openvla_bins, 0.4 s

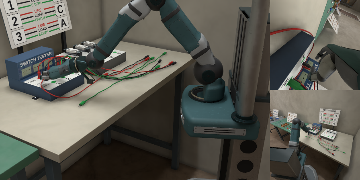R -373 -69 1500, -63 1 78, -74 29 -60, 19, tips 16 23 107, 17 71 108, 6 43 73. Base. Camera 667, -1 -90 -43

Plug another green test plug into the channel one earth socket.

132 126 122 128 126 128 49 129 128 127 128 128 128 128 128 128 128 128 128
